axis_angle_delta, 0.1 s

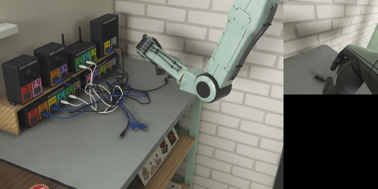R 486 -370 55, 30 -45 -84, -83 -56 0, 10, tips 23 35 129, 23 77 131, 8 52 89, -13 48 80. Base. Camera -47 1004 707, 39 -80 -46, -90 -45 2

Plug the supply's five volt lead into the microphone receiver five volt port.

position: -0.1 0.0 -0.2; rotation: 0.24 0.05 -0.97 1.9; gripper: 1.0; thumb: 0.0 0.0 0.0; index: 0.0 0.0 0.0; middle: 0.0 0.0 0.0; ring: 0.0 0.0 0.0
base: 0.0 0.0 0.0
